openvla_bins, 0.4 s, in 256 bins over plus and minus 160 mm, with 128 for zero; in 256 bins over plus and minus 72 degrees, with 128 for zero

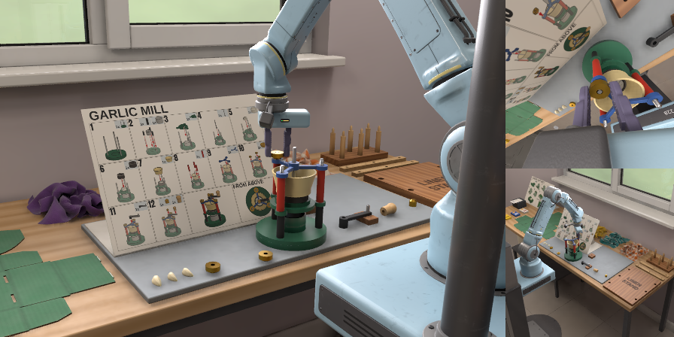R 39 -38 1188, -1 96 29, 100 -1 8, 27. Base. Camera 1252, 1 -96 -29

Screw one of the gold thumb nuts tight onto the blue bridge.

130 126 136 128 210 152 75 128 128 128
